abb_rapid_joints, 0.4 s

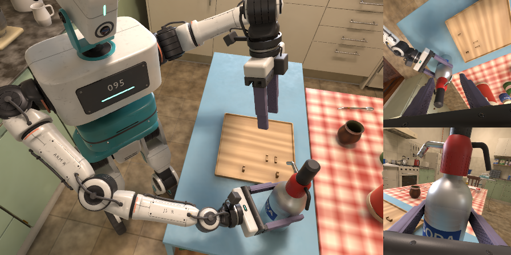R joints 60 -9 -73 38 -24 22 -104, 623 268 949, 37 92 -11, 93 -37 0, 96. L joints 126 52 -88 102 -78 102 -106, 469 259 1197, 34 2 -94, -36 93 -11, 62. Torso joints 368. Base. Camera 695 -150 1677, -50 38 -78, 60 80 0
T_ROB_R: MoveAbsJ [59.9,-9.4,-73.4,38.2,-24.1,22.0,-104.2], vmax, fine, tool0;
T_ROB_R: g_MoveTo 95.6;
T_ROB_L: MoveAbsJ [125.5,52.1,-88.2,102.4,-78.0,102.2,-106.3], vmax, fine, tool0;
T_ROB_L: g_MoveTo 61.8;
Set_torso [368.0];
Set_base [0.0,0.0,0.0];

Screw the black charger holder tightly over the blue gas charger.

T_ROB_R: MoveAbsJ [59.7,-9.5,-73.2,38.0,-24.1,22.0,-104.5], vmax, fine, tool0;
T_ROB_R: g_MoveTo 127.6;
T_ROB_L: MoveAbsJ [125.5,52.1,-88.2,102.5,-78.0,102.2,-106.3], vmax, fine, tool0;
Set_base [-0.3,0.0,0.0];
